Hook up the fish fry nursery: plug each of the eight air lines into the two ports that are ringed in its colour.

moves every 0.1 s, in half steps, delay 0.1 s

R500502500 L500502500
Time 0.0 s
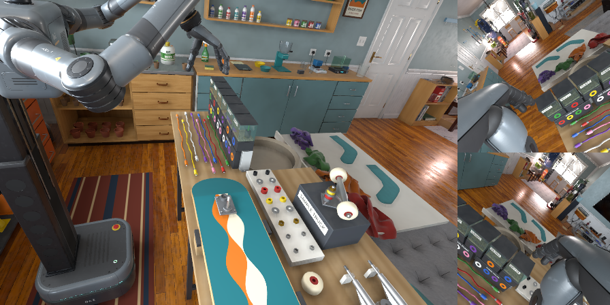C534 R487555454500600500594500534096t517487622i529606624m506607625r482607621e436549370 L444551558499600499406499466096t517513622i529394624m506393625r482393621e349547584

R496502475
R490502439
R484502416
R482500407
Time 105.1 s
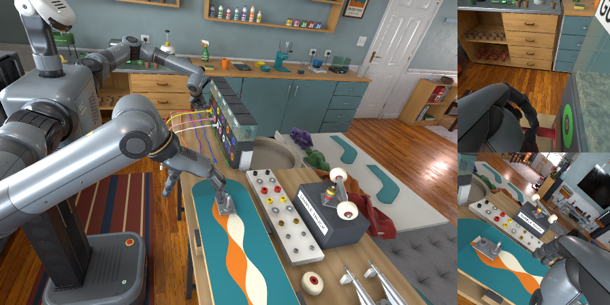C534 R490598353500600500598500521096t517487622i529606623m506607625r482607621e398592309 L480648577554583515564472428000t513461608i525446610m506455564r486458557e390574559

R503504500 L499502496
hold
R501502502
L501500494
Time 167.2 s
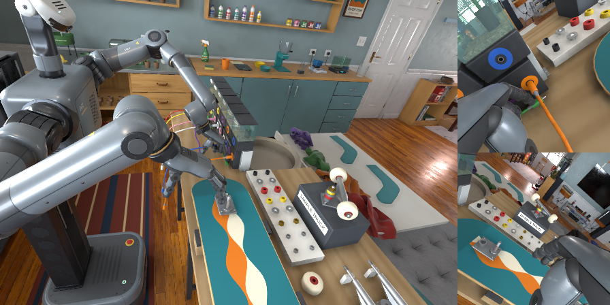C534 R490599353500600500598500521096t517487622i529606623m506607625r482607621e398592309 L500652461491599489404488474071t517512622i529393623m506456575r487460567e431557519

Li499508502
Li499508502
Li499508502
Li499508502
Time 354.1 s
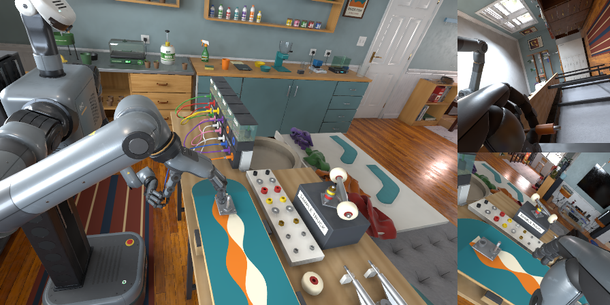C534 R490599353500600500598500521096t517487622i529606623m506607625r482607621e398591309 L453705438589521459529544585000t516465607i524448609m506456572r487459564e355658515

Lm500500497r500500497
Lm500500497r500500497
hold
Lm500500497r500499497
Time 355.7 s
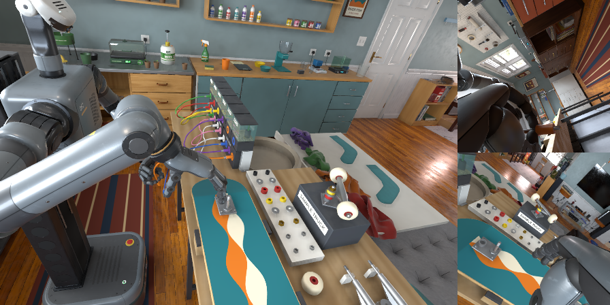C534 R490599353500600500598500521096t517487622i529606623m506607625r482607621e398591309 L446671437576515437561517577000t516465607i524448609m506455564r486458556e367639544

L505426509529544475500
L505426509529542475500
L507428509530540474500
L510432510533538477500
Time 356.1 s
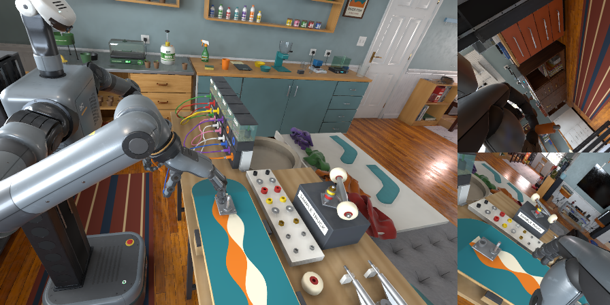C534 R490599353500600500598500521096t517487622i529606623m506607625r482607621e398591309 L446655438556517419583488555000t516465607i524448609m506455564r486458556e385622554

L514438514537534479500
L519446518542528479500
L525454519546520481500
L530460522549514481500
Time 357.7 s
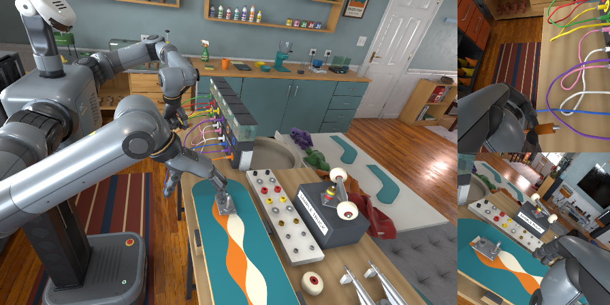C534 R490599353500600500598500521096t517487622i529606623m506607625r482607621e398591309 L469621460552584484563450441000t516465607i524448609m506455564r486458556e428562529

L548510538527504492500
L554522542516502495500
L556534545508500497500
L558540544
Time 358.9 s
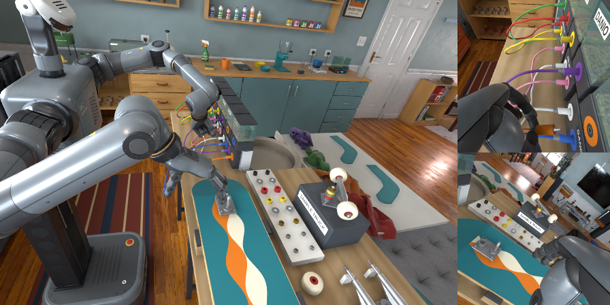C534 R490599353500600500598500521096t517487622i529606623m506607625r482607621e398591309 L496636478558581501558460429000t516465607i524448609m506455564r486458556e433567524

hold
hold
L519502505497498500500
L536502510
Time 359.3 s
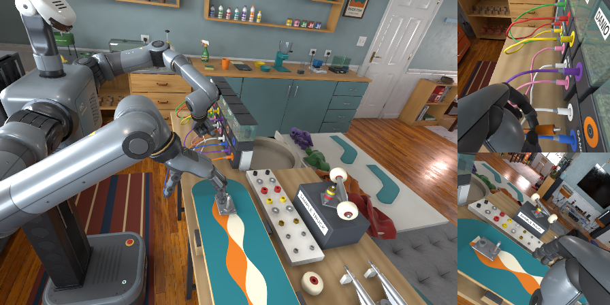C534 R490599353500600500598500521096t517487622i529606623m506607625r482607621e398591309 L496636478558581501558459429000t516465607i524448609m506455564r486458556e433567524

L536504510497498500500
L526504507
L517502505
L510500503
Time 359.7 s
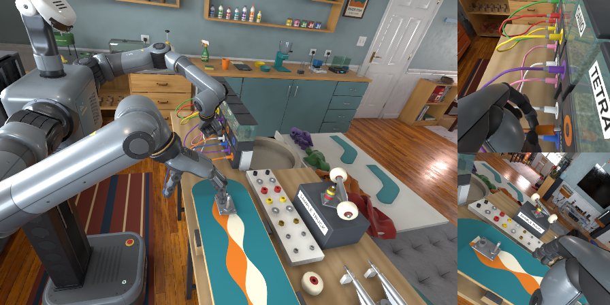C534 R490599353500600500598500521096t517487622i529606623m506607625r482607621e398591309 L503636480558581500559458431000t516465607i524448609m506455564r486458556e434569522

L510502503
L510500503
L505492503
L500484503
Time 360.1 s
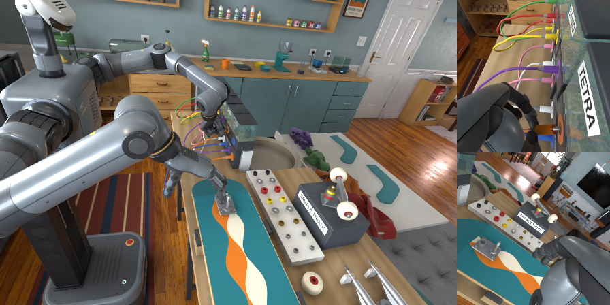C534 R490599353500600500598500521096t517487622i529606623m506607625r482607621e398591309 L505636480558581500559458431000t516465607i524448609m506455564r486458556e434569521

L497480502
L500480503
L502484503
L504490502
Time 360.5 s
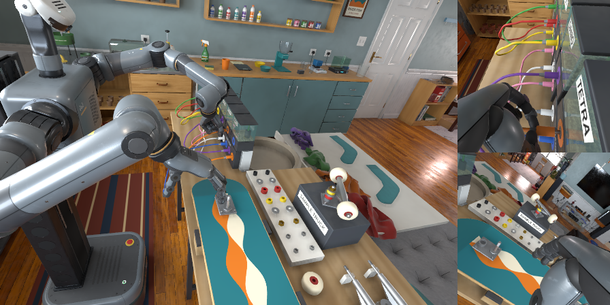C534 R490598353500600500598500521096t517487622i529606623m506607625r482607621e398591309 L504632481558581500559458431000t515464607i524448609m506455564r486458556e434568522

L506496501
L506498501
hold
hold
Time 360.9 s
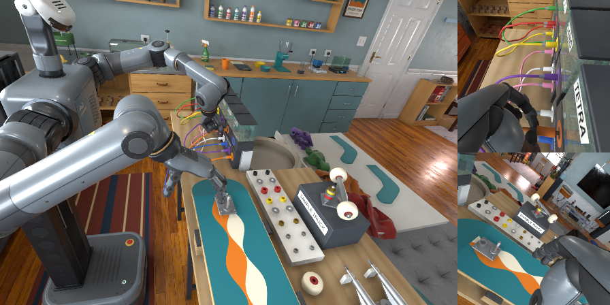C534 R490598353500600500598500521096t517487622i529606623m506607625r482607621e398591309 L504631481558581500559458431000t515464607i524447610m506455564r486458556e433567522

hold
hold
L508498501
L512498503
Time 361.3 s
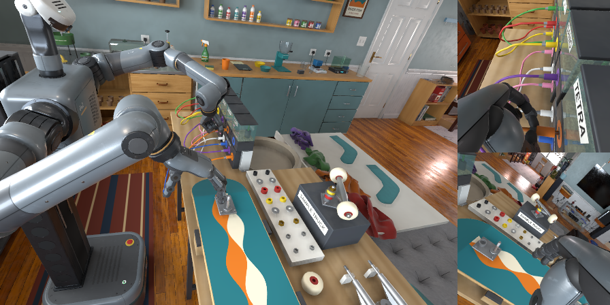C534 R490598353500600500598500521096t517487622i529606623m506607625r482607621e398591309 L504631481558582500559458431000t515464607i524447610m506455564r486458556e433567522

L518498504
L525500503
L528504503
L529506505
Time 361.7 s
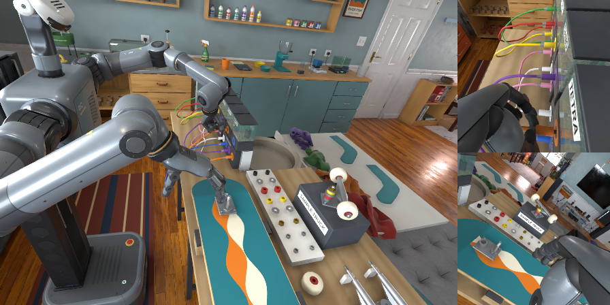C534 R489598353500600500598500521096t517487622i529606623m506607625r482607621e398591309 L506631481558582500559459431000t514462606i525446610m506455564r486458557e434567521

L528504503
L521502504
L512502503
L502502503
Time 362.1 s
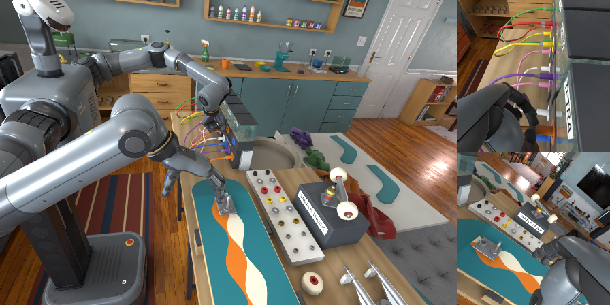C534 R489598353500600500598500521096t517487622i529606623m506607625r482607621e398591309 L507631481558582501559458431000t514462605i525446609m506455564r486458557e434568520

L497502502
L493502501
L493502501500500500500
L494502499
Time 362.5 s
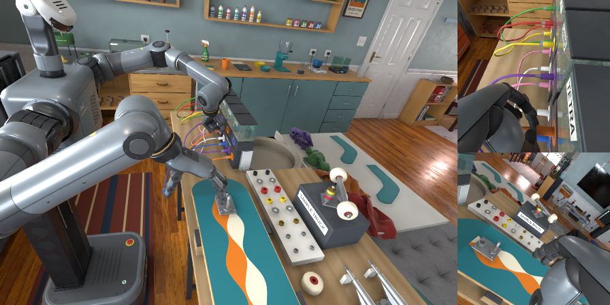C534 R491599353500600500598500521096t517487622i529606623m506607625r482607621e398591309 L506631481558581500559458431000t515463606i524446610m506455564r486458556e434567522

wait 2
L499502498t503492497i499511493m500500501r500500501
L502500499t503498499i500503496m500501505r500501504
L497494500t502505501i500494499m500502508r500501507
L493484501t502507501i501491499m500500506r500501507
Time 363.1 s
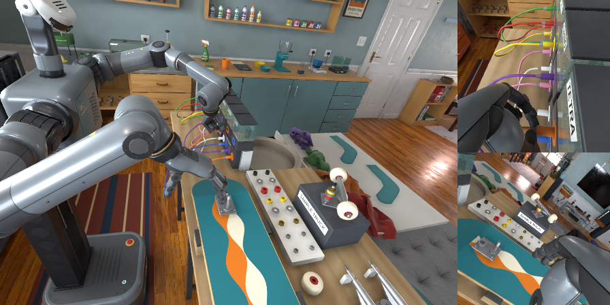C534 R490599353500600500598500521096t517487622i529606623m506607625r482607621e398591309 L506631481558581500559458431000t515463606i524447610m506455565r487458557e434567521

L480470501t502508501i501491499m500500506r500500507
L463460499t501505501i501494500m500500504r500501507
L448454495t500502500i500498500m500500503r500501503
L437454491
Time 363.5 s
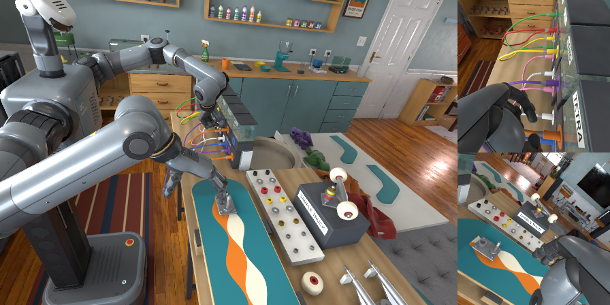C534 R490599353500600500598500521096t517487622i529606623m506607625r482607621e398591309 L503626481558581500559458431007t517470607i525438608m506456573r487459566e431564524

L428460483497498502500t500499500r500500499
L420472477491498505500
L422488475484498505500e471486531
L426500477473496508500e469496535
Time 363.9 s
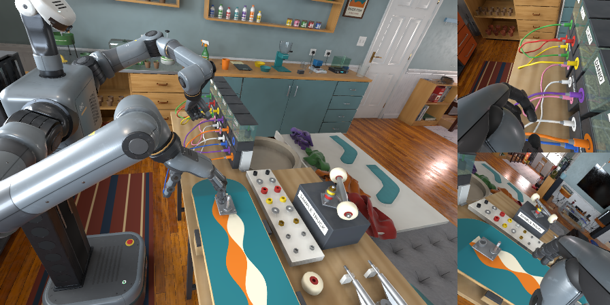C534 R490599353500600500598500521096t517487622i529606623m506607625r482607621e398591309 L486616478558582498560456433008t517470608i525437609m506456575r487460567e426559530

L435512480464496513500
L444522484456496515500
L452528487450494517500
L454530490445494518500
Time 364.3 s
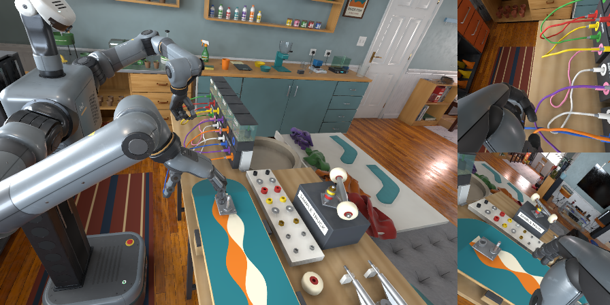C534 R490599353500600500598500521096t517487622i529606623m506607625r482607621e398591309 L473616473553583483564448444007t517470608i525437609m506456575r487460567e418561539

L454530490444494519500
L454530488445494518500
L454532488445494518500
L454532488444494516500
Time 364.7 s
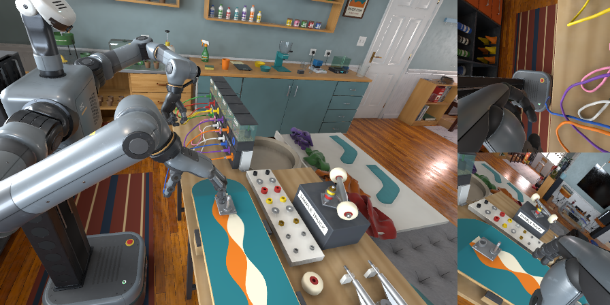C534 R490599353500600500598500521096t517487622i529606623m506607625r482607621e398591309 L462622470544577453574440470007t517470608i525437609m506456575r487460567e406571552

L454534488444494516500
L454534488444494516500
L454534488445492518500
L457538488447492517500
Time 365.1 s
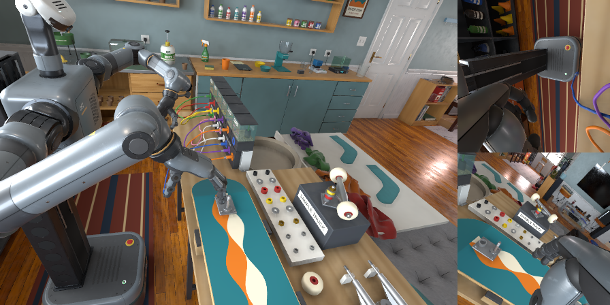C534 R490599353500600500598500521096t517487622i529606623m506607625r482607621e398591309 L451628466537554425583445502007t517470608i525437609m506456575r487460567e391580560

L460546488450488517500e447528511
L463552491452482517500
L468564495458476518500
L475578497464468519500
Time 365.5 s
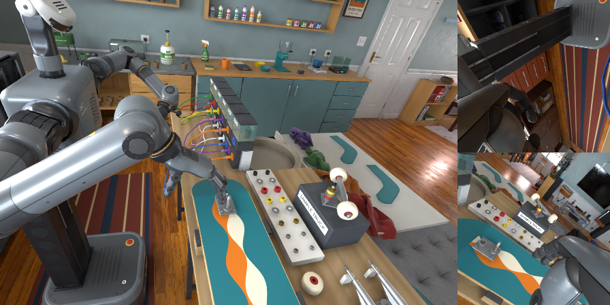C534 R490599353500600500598500521096t517487622i529606623m506607625r482607621e398591309 L442636463540528413588463529007t517470608i525437609m506456575r487460567e380587563

L479586499468462520500
L483592501470460524500
L484594502473458524500
L484594502473458524500
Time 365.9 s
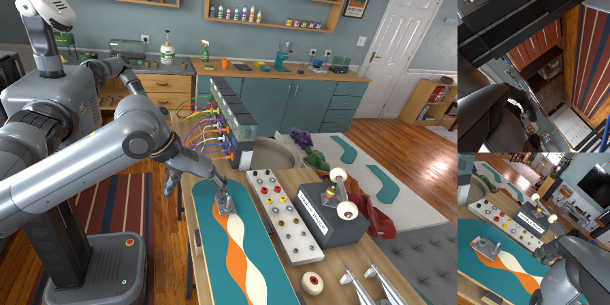C534 R490598353500600500598500521096t517487622i529606623m506607625r482607621e398591309 L438654463560515421580488558007t517470608i525437609m506456575r487460567e371599563

L486596501473458524500
L487594500473456524500e452572474
L486594501474456526500
L487592500476458524500
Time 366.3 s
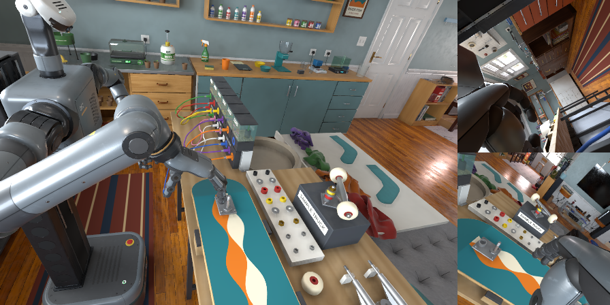C534 R490598353500600500598500521096t517487622i529606623m506607625r482607621e398591309 L436674464580514441557516581007t517470608i525437609m506456575r487460567e361615559

L490582500476462521500
L490570500479466519500
L493552501486476514500
L497532500492486509500
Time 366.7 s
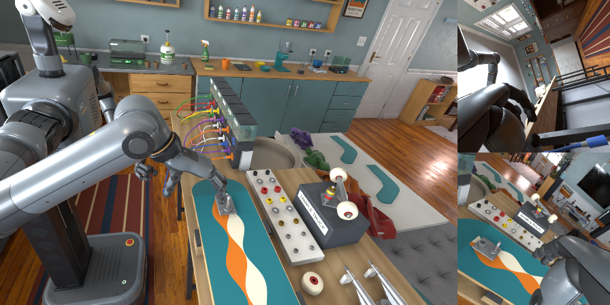C534 R490599353500600500598500521096t517487622i529606623m506607625r482607621e398591309 L433692465591520463528538588007t517470608i525437609m506456575r487460567e350630549

L500514500
L500506500
L500502500500498500500
hold
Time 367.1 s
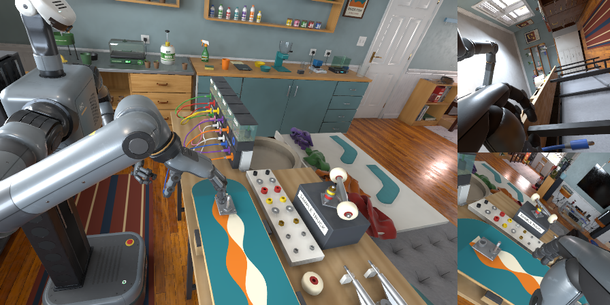C534 R490599353500600500598500521096t517487622i529606623m506607625r482607621e398591309 L433696465592522468521542588007t517470608i525437609m506456575r487460567e348633546

hold
hold
hold
L520516499t500504500i500497500
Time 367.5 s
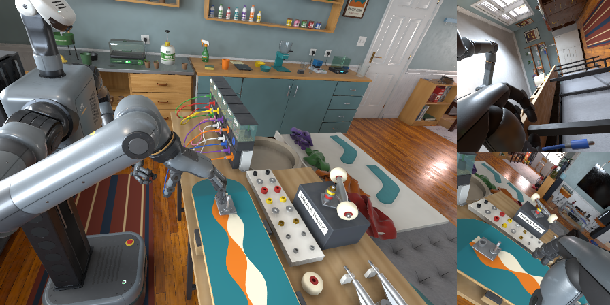C534 R490599353500600500598500521096t517487622i529606623m506607625r482607621e398591309 L433696465592522469520542588007t517470608i525437609m506456575r487460567e347634546

L536530497
L542532495499500498500
L536530494
L533526494
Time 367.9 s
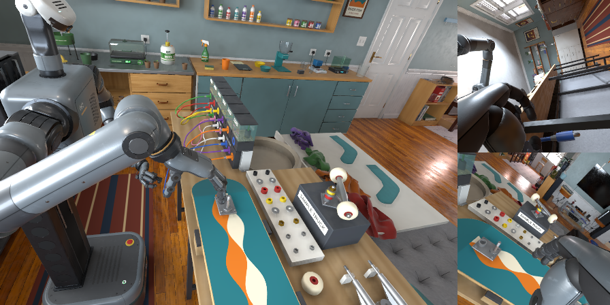C534 R490599353500600500598500521096t517487622i529606623m506607625r482607621e398591309 L440701464593521469520543588012t517474608i526434609m506456575r487460567e352638543

L531522494
L525516493502500499500e525510496
L521514494
L515510496
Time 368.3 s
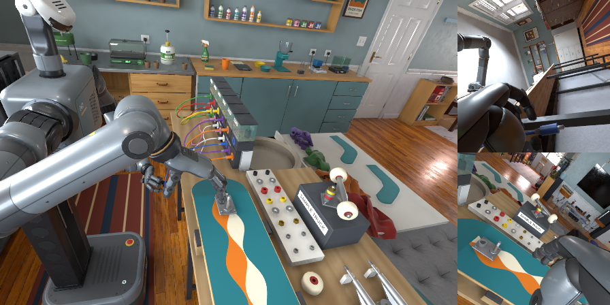C534 R490599353500600500598500521096t517487622i529606623m506607625r482607621e398591309 L446705463593520469521542588012t517474608i526434609m506456575r487460567e358643541

L508506497
hold
hold
hold
L498502501t500497500i500502500
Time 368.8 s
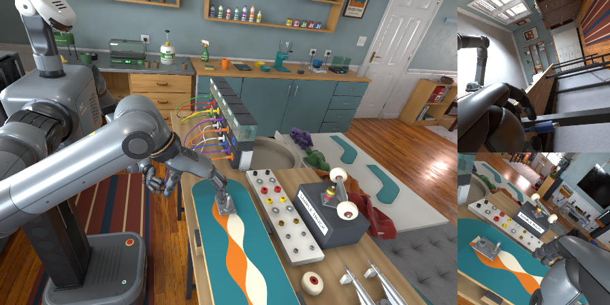C534 R490599353500600500598500521096t517487622i529606623m506607625r482607621e398591309 L448706462593521469520542588012t517474608i526434609m506456575r487460567e360644540

L497502502t500495500i500505500
hold
Li500505500
Li500505500
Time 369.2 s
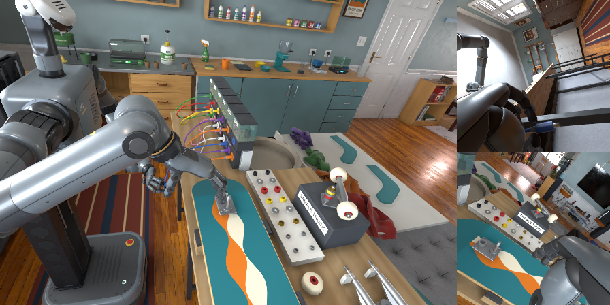C534 R490599353500600500598500521096t517487622i529606623m506607625r482607621e398591309 L447706462593521469520542588006t517470608i525438609m506456575r487460567e360643540

Lt500499500i500505500
Lt500498500i500505500
Lt500497500i500505500
Lt500496500i500505500
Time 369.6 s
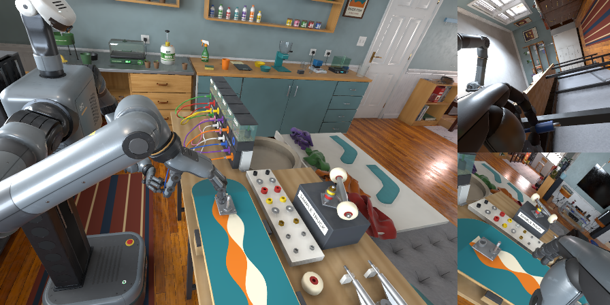C534 R490599353500600500598500521096t517487622i529606623m506607625r482607621e398591309 L447706462593521469520542588001t517468608i525444609m506456575r487460567e360643540

Lt500496500i500505500
Lt500499499i500502499r500500499
Lt501495497i500505496m500500498r500500498
Lt502488494i499510493m500500497r500500497
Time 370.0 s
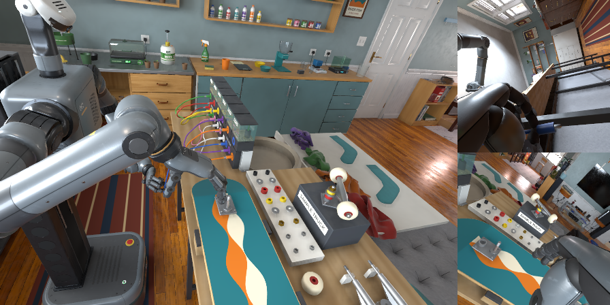C534 R490599353500600500598500521096t517487622i529606623m506607625r482607621e398591309 L447706462593521469520542588000t517466608i524447610m506456575r487460567e360643540

Lt502487494i499511493m500500497r500500497
Lm500500497r500500497
Lm500500497r500500497
Lm500500497r500500497
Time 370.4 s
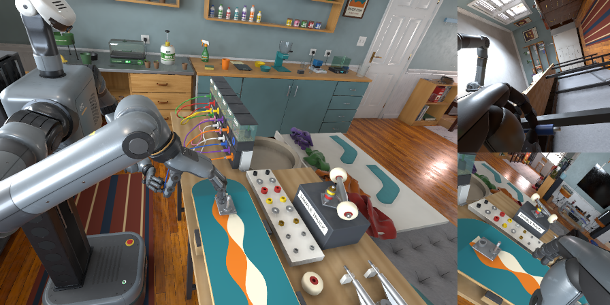C534 R490599353500600500598500521096t517487622i529606623m506607625r482607621e398591309 L447706462593521469520542588000t516464607i524448608m506456571r487460563e360643540

Lm500500497r500500497
L497498500
L489474496m500500497r500499497
L481444495500502500500
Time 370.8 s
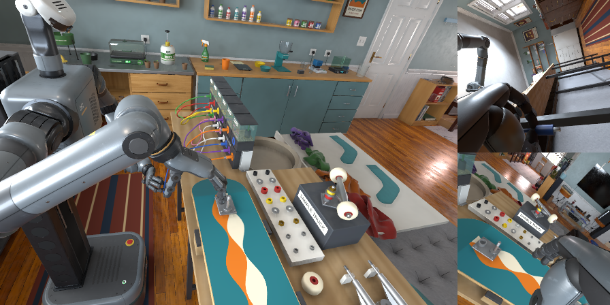C534 R490599353500600500598500521096t517487622i529606623m506607625r482607621e398591309 L447705462593521469520542588000t516464607i524448608m506456567r487460560e359643540

L475426497505508496500m500500497
L473418498509514493500m500499498r500499499
L480418501514522486500
L487422503519530482500
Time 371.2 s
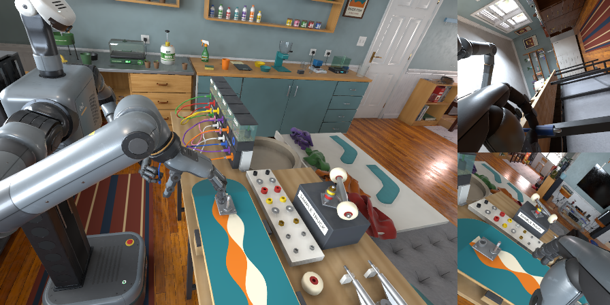C534 R490599353500600500598500521096t517487622i529606623m506607625r482607621e398591309 L441688461591519463529537589000t516464607i524448608m506455564r487458557e354634547

L494428505522536480500m500500499r500499499
L499430508524540479500
L502432509525542477500
L503432508524542476500
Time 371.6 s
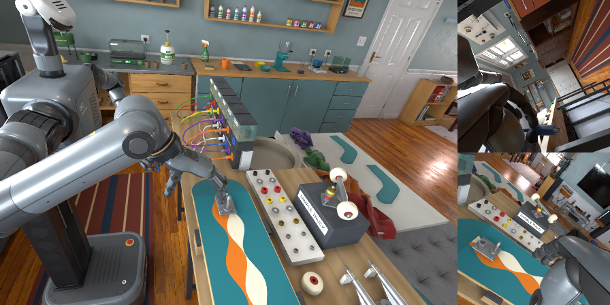C534 R490599353500600500598500521096t517487622i529606623m506607625r482607621e398591309 L440671462580514442556515581000t516464607i524448608m506455563r486457556e361618557

L503430508525542477500e550418521
L502430509527544476500e548418516
L505432509527544476500
L506432508528542478500
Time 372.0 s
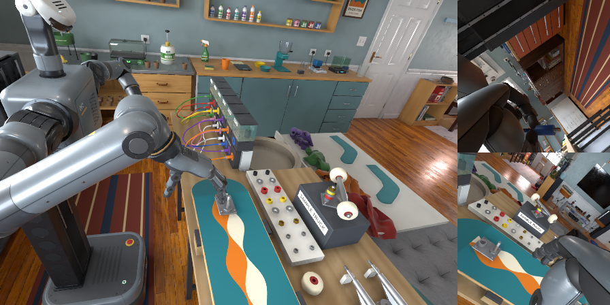C534 R490599353500600500598500521096t517487622i529606623m506607625r482607621e398591309 L439656463561515422579488560000t516464607i524448608m506455563r486457556e371601562

L509434505529538479500
L514438504532536480500
L521448501538528480500
L529456495542522482500
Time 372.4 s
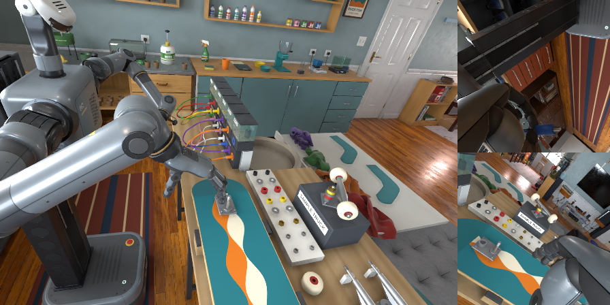C534 R490599353500600500598500521096t517487622i529606623m506607625r482607621e398591309 L440643464543524413588467534000t516464607i524448608m506455563r486457556e378590563

L535460490546516484500
L540464489549512484500
L541470488552510485500
L542472485552508485500
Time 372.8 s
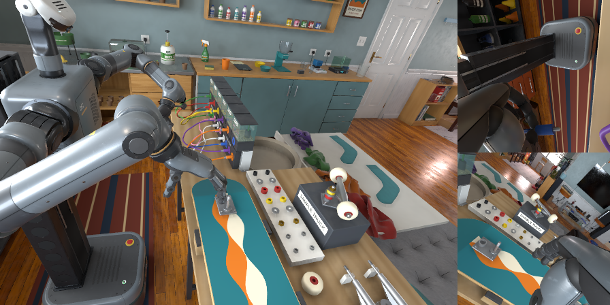C534 R490599353500600500598500521096t517487622i529606623m506607625r482607621e398591309 L448634462536551422584446504000t516464607i524448608m506455563r486457556e390582560

L542472485552506485500e585450456
L542472485550506483500e581446448
L540472483552506482500e578444441
L540472483553506483500e577444429
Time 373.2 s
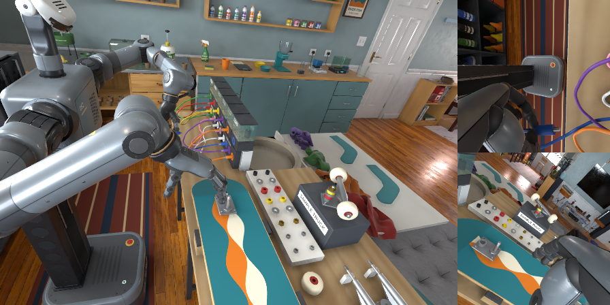C534 R490599353500600500598500521096t517487622i529606623m506607625r482607621e398591309 L458628460540572444576439477000t516464607i524448608m506455563r486457556e408573551

L540472483552506485500e570444421
L540476483550506483500
L539478485550508483500
L539480485549508484500
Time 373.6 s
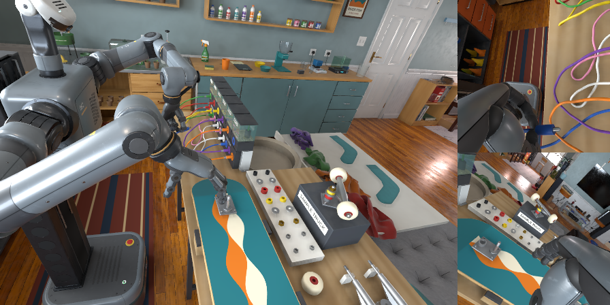C534 R490599353500600500598500521096t517487622i529606623m506607625r482607621e398591309 L467623457549583472566444450000t516464607i524448608m506455563r486457556e423562535

L544486485544506485500
L550496486537504489500
L558508490527504492500
L565520495518502494500
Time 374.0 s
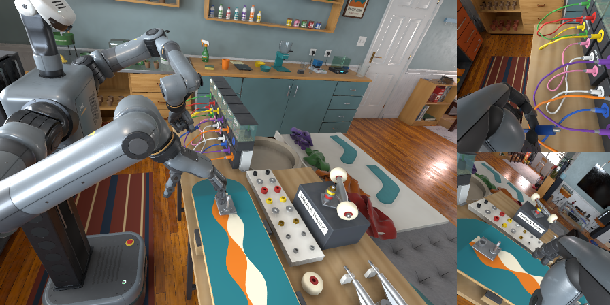C534 R490599353500600500598500521096t517487622i529606623m506607625r482607621e398591309 L478620455556583496559457431000t516464607i524448608m506455563r486457556e432555516

L567530498509502495500
L568536499503500498500
L564540500
L558544502
